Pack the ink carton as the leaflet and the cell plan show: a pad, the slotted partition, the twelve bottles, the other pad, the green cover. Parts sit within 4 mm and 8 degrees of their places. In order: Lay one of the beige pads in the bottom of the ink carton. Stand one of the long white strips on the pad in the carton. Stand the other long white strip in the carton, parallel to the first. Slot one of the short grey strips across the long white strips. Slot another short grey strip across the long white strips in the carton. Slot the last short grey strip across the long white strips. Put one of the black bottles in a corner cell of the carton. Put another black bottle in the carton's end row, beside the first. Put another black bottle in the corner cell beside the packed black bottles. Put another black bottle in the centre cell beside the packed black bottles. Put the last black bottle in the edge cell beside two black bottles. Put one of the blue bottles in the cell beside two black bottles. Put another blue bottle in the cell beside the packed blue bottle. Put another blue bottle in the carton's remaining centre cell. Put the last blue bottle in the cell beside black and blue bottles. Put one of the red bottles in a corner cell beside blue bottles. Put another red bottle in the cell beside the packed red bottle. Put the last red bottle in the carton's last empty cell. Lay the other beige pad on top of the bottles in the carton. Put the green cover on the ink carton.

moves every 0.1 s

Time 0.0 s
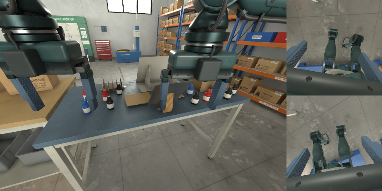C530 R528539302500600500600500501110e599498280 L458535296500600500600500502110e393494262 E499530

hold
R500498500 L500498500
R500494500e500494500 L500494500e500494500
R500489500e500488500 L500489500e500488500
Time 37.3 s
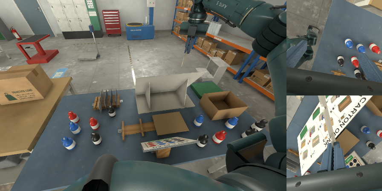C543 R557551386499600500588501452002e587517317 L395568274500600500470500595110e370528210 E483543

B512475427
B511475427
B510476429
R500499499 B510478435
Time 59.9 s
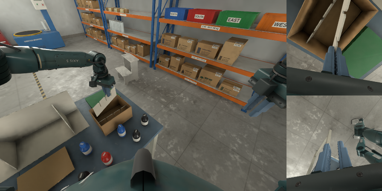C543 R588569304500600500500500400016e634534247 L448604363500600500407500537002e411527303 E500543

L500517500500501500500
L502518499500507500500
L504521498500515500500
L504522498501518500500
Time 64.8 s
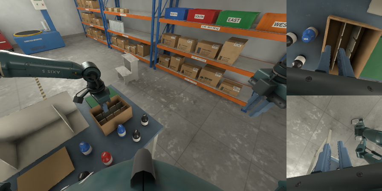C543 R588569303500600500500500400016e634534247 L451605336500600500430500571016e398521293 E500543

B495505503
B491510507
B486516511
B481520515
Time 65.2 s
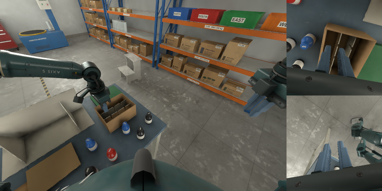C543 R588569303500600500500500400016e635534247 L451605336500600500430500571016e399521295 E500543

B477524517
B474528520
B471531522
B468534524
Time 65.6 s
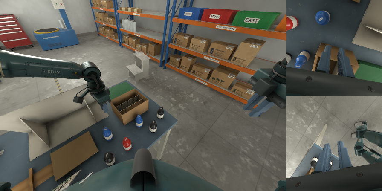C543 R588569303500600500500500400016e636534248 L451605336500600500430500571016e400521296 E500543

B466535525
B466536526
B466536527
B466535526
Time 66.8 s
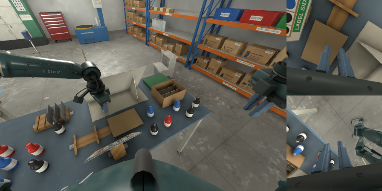C543 R588569304500600500500500400016e635534248 L451605337500600500430500572016e398521294 E500543

hold
hold
hold
hold
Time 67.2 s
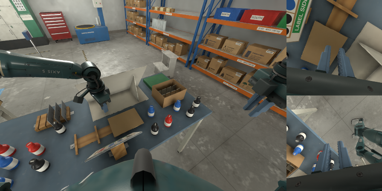C543 R588569304500600500500500400016e634534247 L451605336500600500430500572016e397521293 E500543

hold
E504500
E522500
E548500
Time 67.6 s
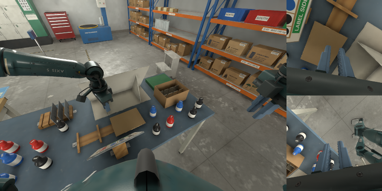C543 R592569300500600500496500400016e635534241 L456605339500600500433500575016e401521298 E503543

E566500
E564500
hold
hold
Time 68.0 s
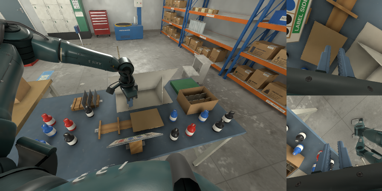C543 R606569276500600500472500404016e634534209 L483605346500600500453500588016e420521320 E516543

hold
hold
hold
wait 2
L490492503500507500504
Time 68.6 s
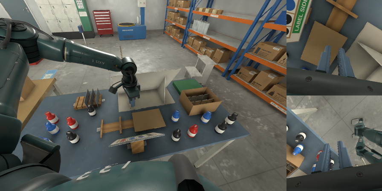C543 R607569274500600500471500404016e634534207 L484605346500600500455500589016e421521321 E517543

L478483507500514500500
L465474510500521500500
L456470513500527500500
L451470514500531500500
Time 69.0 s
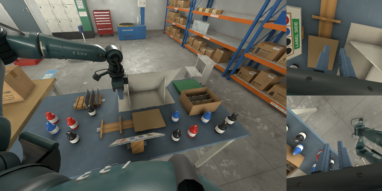C543 R607569274500600500471500404016e634534207 L469593351500600500488500599020e409519314 E517543

L449473515500532500500
L449479515500534501500e471502478
L450486515500536501500e476503480
L450496514500536501500
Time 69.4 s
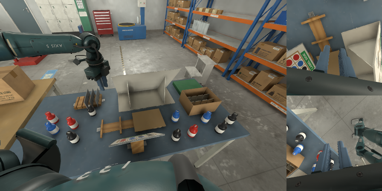C543 R607569274500600500471500404016e634534207 L447585357500600500538500593020e396521305 E517543

L449505515500536501500
L449516515500535500500
L451526514500534500500
L453534513500532501500
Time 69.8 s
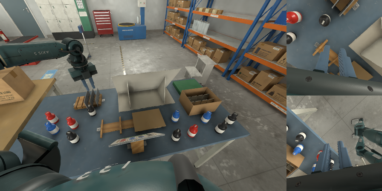C543 R607569274500600500471500404016e634534207 L426594363501600499578500563020e389527299 E517543

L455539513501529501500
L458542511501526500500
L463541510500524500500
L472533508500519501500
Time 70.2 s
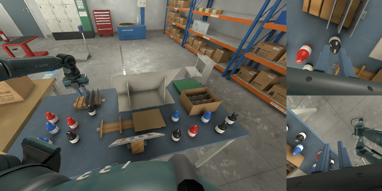C543 R607569274500600500471500404016e634534207 L408611367500600499595500530020e388534299 E517543

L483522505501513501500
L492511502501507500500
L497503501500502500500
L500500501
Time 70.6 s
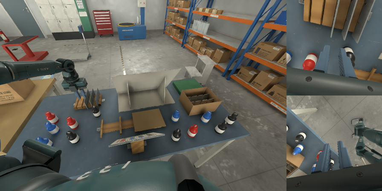C543 R607569274500600500471500404016e634534207 L405615368500600500598500522020e388536300 E517543

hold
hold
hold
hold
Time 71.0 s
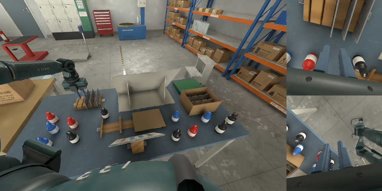C543 R607569274500600500471500404016e634534207 L405615368500600500598500522020e388536300 E517543

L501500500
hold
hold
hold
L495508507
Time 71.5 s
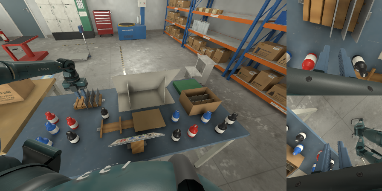C543 R607569274500600500471500404016e634534207 L406615368500600500598500522020e388536300 E517543

L491516514
L489520517
L490520515
L494520509
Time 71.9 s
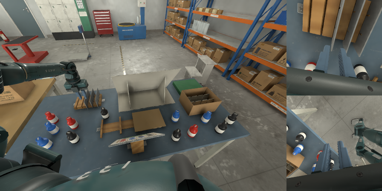C543 R607569274500600500471500404016e634534207 L401622375500600500598500522020e394539306 E517543

L497518504
L499516501
L500515500
L500510500
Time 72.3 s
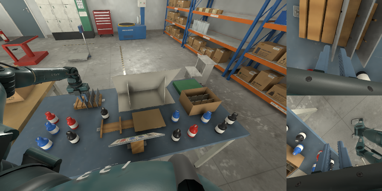C543 R607569274500600500471500404016e634534207 L401630376500600500598500522020e396543308 E517543

L500503500
hold
L500499500500500500496
hold
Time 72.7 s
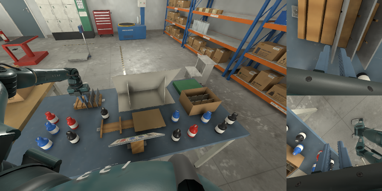C543 R607569274500600500471500404016e634534207 L401631376500600500598500522020e397543308 E517543

L500500500500500500496
L500500500500500500496
L500500500500500500496
L500500500500500500497
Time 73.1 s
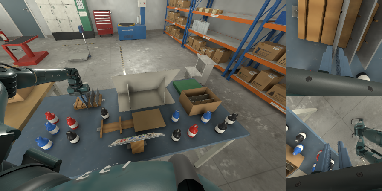C543 R607569274500600500471500404016e634534207 L401630376500600500598500522010e397543308 E517543

L500500500500500500497
hold
L500500500500500500497
hold
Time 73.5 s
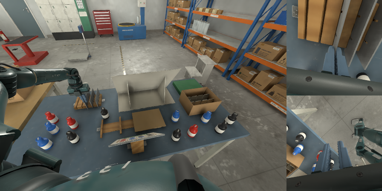C543 R607569274500600500471500404016e634534207 L401630376500600500598500522002e397543308 E517543

hold
hold
L500491500
L500480500500500500505
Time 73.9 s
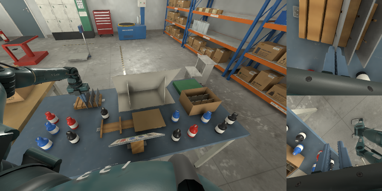C543 R607569274500600500471500404016e634534207 L401628376500600500598500522002e396543308 E517543

L500470500
L501463500
L506452497
L514445491500499500500e487478485
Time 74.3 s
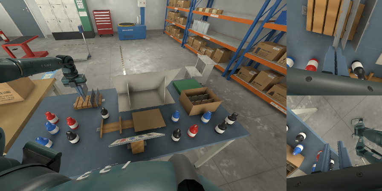C543 R607569274500600500471500404016e634534207 L402610375500600500598500522002e392537304 E517543

L528451481500496500500
L541463472500492500500
L550478467499489500500
L554488465499487500500
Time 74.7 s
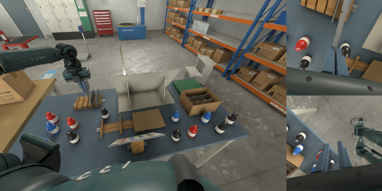C543 R607569274500600500471500404016e634534207 L420597363500600500594500534002e387531297 E517543

L557496464499486499500
L558499466500487499500e506493506
L561501469499488499500e513490514
L563501473499489499500e520489521
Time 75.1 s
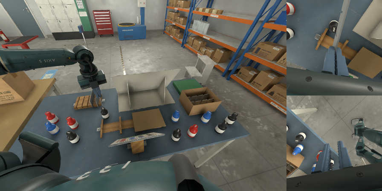C543 R607569274500600500471500404016e634534207 L445596350499600500586500551002e389528300 E517543

L565502478499489499500e528488527
L565501482499488499500e537487531
L566501486499488499500e544487532
L567501490500488499500
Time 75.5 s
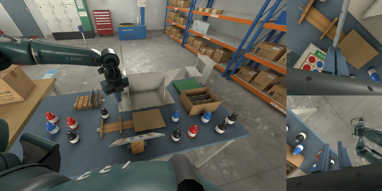C543 R607569274500600500471500404016e634534207 L473596343499600500576500565002e404523312 E517543

L567501494500489499500
L566501496499489499500
L564501498499489499500
L562500499500489499500e557498514
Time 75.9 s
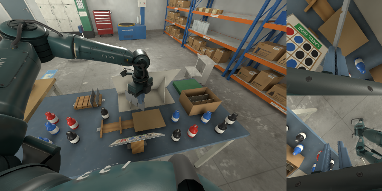C543 R607569274500600500471500404016e634534207 L501596342500600499564501577002e428522323 E517543

L549500499501492499500e546498508
L533500499500495500500e531500504
L516500500500497499500
L505500501
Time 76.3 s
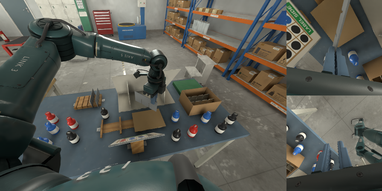C543 R607569274500600500471500404016e634534207 L513596341500600500558500581002e443521325 E517543

hold
hold
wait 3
L499500501
hold
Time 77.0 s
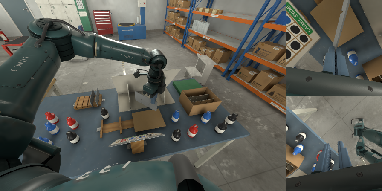C543 R607569274500600500471500404016e634534207 L513596342501600500558500581002e442521325 E517543

hold
hold
B502498498
B507493493
B513487485
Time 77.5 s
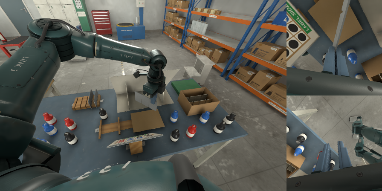C543 R607568274500600500471501404016e634534208 L513596342501600500558499581002e441521325 E517543

L502501500500500501500 B519480477
B525473470
L501500500 B529468466
B532466462
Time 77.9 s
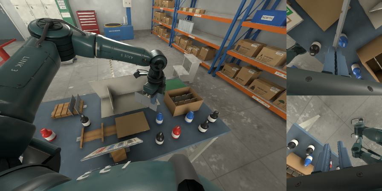C543 R607569274500600500471500404016e632534208 L513596342500600500558500581002e439521323 E517543

B533465461
B533465461
B531466463
B528470466
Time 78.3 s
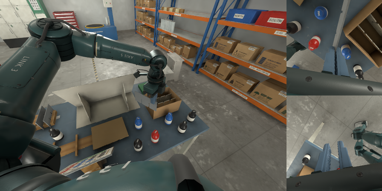C543 R607569274500600500471500404016e632534208 L513596342500600500558500581002e439521323 E517543

B524475471
B518481478
B512488486
hold
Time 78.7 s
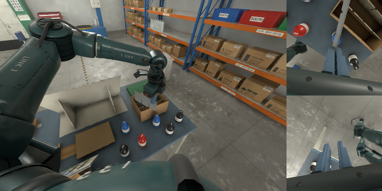C543 R606569274500600500471500404016e633534207 L512596342500600500558500581002e442521325 E517543

hold
hold
hold
hold
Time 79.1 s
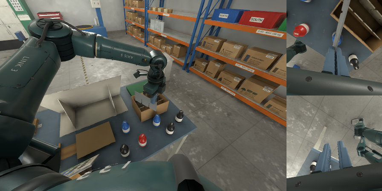C543 R607569274500600500471500404016e634534207 L513596342500600500558500581002e443521326 E517543

hold
hold
L503500510
L506500522
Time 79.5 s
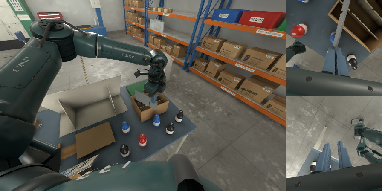C543 R607569274500600500471500404016e634534207 L513596343500600500558500581002e443522326 E517543

L510501534
L512502542
L513508541
L510515535
